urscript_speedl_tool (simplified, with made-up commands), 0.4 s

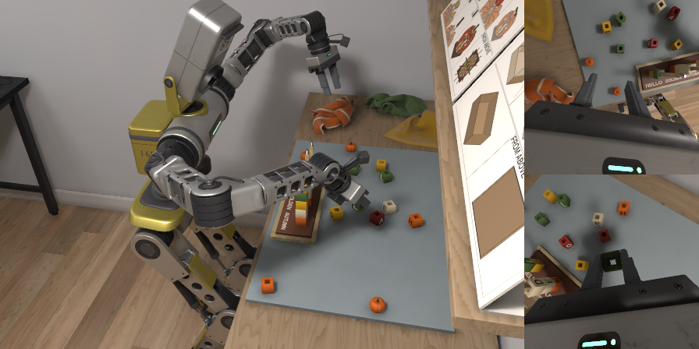R 223 864 1060, 52 76 38, 59 0 -81, 29. L 190 753 1477, 29 93 -23, -61 0 -79, 47. Base. Camera 1027, -2 59 81, 100 4 0

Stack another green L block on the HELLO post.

right: speedl(in_tool([0.104, -0.181, -0.072, -0.38, -0.01, 0.46]), a=5)
right: rq_move(211)
left: speedl(in_tool([0.000, 0.000, 0.000, 0.00, 0.00, 0.00]), a=5)
left: rq_move(146)
set_base([0.000, 0.000, 0.000])
